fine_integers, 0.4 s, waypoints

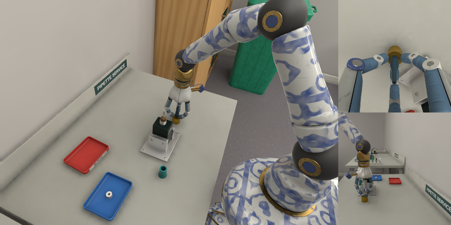R 480 -207 813, 1 0 -100, -17 99 0, 26, tips 0 -21 147, 18 11 147, -18 10 146. Base. Camera 319 432 1433, 21 -69 -69, -93 -37 9
47994,-20668,81294,-2661,31254,-39,2565,0,-2117,14681,1813,1073,14684,-1758,1004,14618,0,0,0

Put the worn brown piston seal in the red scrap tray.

48038,-19607,93876,1413,31338,8,3409,0,-2517,14681,2212,1262,14680,-2158,1203,14718,-3,11,4
